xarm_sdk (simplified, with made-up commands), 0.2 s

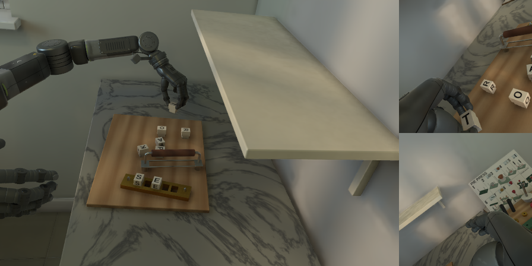R 371 -135 349, 52 78 -35, 83 -56 -1, 96, tips 15 -12 123, 21 106 124, 4 106 125, -13 107 122, -28 104 102. L 585 512 88, 10 -13 -99, -87 48 -16, 24, tips 15 -27 124, 24 -66 125, 6 -66 126, -10 -40 59, -21 -40 54. Base. Camera 578 -512 691, 9 82 -57, 99 -2 13
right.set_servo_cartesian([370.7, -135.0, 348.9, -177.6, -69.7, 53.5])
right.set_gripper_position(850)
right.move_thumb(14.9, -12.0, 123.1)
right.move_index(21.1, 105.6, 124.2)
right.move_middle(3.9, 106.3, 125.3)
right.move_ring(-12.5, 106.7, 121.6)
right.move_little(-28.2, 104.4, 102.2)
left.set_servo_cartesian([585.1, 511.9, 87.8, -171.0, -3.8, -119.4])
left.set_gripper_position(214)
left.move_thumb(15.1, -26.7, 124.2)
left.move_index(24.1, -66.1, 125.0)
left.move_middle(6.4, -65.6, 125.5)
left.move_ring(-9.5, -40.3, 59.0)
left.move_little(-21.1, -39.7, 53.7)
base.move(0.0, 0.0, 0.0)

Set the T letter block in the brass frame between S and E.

right.set_servo_cartesian([370.9, -135.1, 348.7, -177.7, -69.8, 53.6])
left.set_servo_cartesian([581.6, 494.5, 126.2, -171.3, -4.3, -113.9])
left.set_gripper_position(82)
left.move_thumb(17.3, -46.8, 118.5)
left.move_index(22.1, -57.1, 123.0)
left.move_middle(6.1, -54.4, 121.5)
left.move_ring(-9.6, -41.3, 56.9)
left.move_little(-21.0, -40.5, 52.3)
base.move(0.1, 0.0, 0.0)
